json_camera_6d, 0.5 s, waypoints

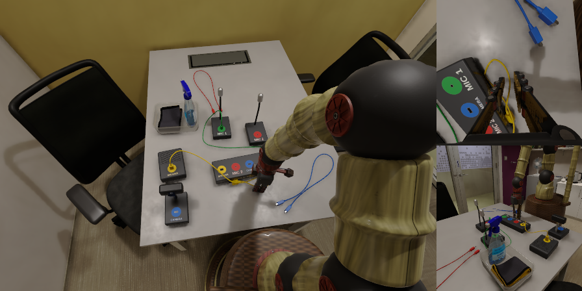R 170 169 874, 0 53 85, -16 84 -52, 22. Base. Head 3 58. Camera 852, 0 -53 -85
{"arm": {"position": [0.170, 0.169, 0.874], "rotation": [0.987, 0.137, -0.086, -0.162, 0.838, -0.521], "gripper": 0.022}, "base": [0.000, 0.000, 0.000], "head": [0.054, 1.013]}

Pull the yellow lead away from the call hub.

{"arm": {"position": [0.169, 0.171, 0.878], "rotation": [0.987, 0.136, -0.087, -0.162, 0.838, -0.522], "gripper": 0.008}, "base": [0.000, 0.000, 0.000], "head": [0.051, 1.013]}
